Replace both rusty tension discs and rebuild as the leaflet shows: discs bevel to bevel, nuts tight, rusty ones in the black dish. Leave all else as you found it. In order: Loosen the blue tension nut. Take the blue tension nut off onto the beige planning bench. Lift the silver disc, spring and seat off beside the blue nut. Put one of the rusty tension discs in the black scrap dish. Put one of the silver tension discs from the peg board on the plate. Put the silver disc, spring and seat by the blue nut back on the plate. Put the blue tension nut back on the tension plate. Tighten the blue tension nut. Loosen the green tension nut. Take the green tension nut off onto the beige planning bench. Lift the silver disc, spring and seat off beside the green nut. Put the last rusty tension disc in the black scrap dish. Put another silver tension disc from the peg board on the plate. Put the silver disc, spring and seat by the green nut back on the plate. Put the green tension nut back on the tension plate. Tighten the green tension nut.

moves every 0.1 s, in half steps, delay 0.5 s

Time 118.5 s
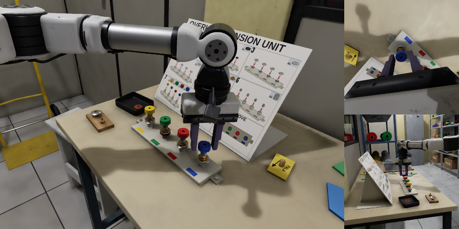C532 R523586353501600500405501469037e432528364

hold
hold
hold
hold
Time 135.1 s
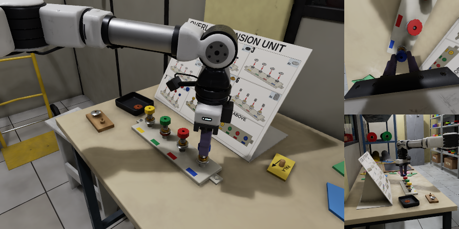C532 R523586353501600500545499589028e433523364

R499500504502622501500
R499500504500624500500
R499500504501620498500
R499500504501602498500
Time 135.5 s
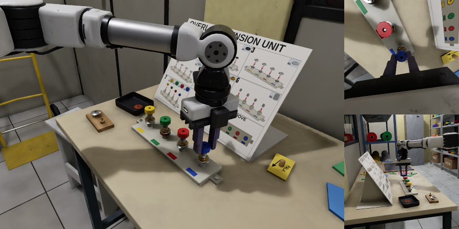C532 R523586352501600499597499523028e433524364

R499500504501578498510
R499500504500544500509
hold
R500500503501502498500
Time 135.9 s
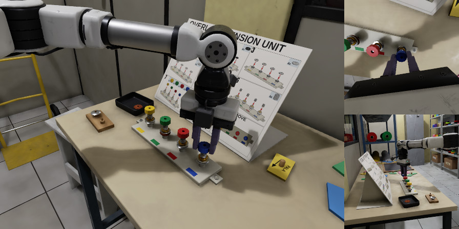C532 R523587352500600499581500441028e433524364

hold
hold
hold
hold
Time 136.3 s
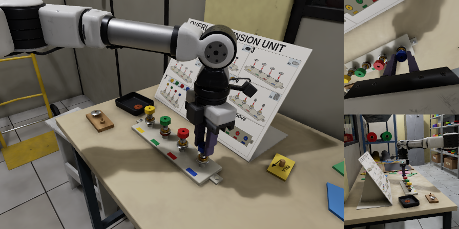C532 R523587353500600500546500411028e433523364

R500500500500474500500
R500500500500444500500
R500500500500410500500
R500500500500390500500
R500500500499380502500e502506501
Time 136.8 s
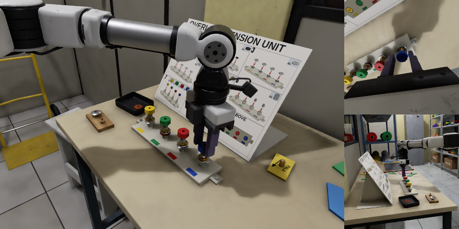C532 R523587353501600500545500411037e433523364

R500500500499376502500
R500500500500376500500
R500500500500376500500
R500500500500376500500
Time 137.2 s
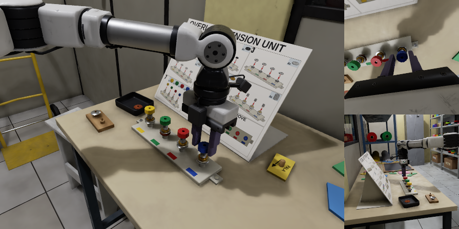C532 R523587353501600500580500439037e433523364

R502500501500376500500e502504501
R500500500502376501500
R500500500500376500500
R500500500500376500500
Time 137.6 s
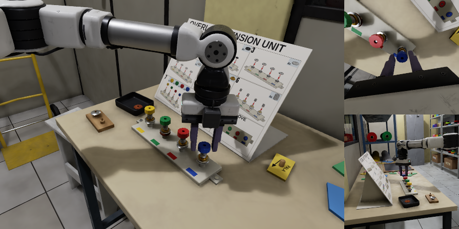C532 R523587353500600500598500520037e433523364

R500500500500376500500
R500500500502376501500e502504501
R500500500502376501500
R500500500500376500500
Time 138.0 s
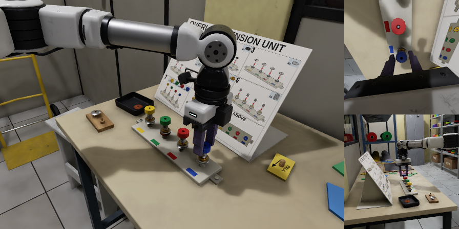C532 R523587353500600500548500588037e433523364

R500500500500376500500
R500500500500376500500
R500500500500378500500
R500500500500378500500e499502502
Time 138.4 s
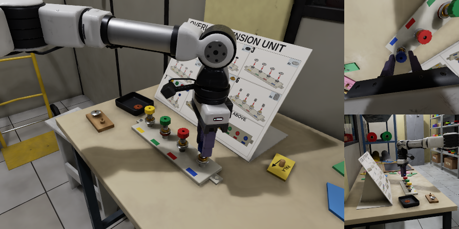C532 R523587353500600500464500593037e433524364

R500500500502376501500
R500500500502376501500
R500500500500380500500
R500500500500398500500
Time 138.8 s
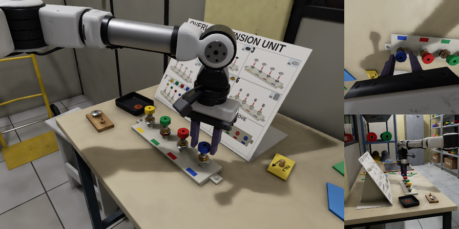C532 R523587353500600500406500533037e433523364

R500500500500422500482e499506502
R500500500500456500500
R500500500500482500500
hold
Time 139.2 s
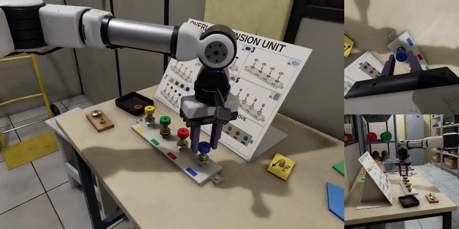C532 R523587353500600500413500450037e433523364

hold
hold
hold
R500500500500500500492
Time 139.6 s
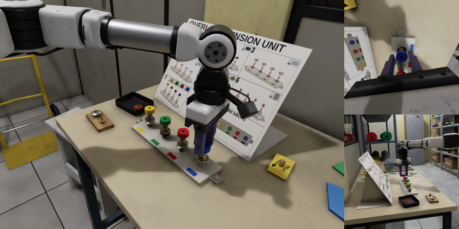C532 R523587353501600500445500416037e433524364

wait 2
R500500500500526500500
R500500500500554500500
R500500500500584500500
R500500500500604500500
R500500500500616500500
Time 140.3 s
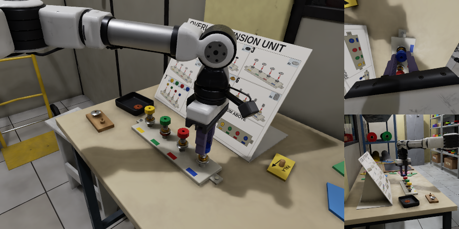C532 R523586353500600500446500416026e433524364

R500500500500618500500
R500500500498618499500
R500500500498618499500
R497500500500618500500
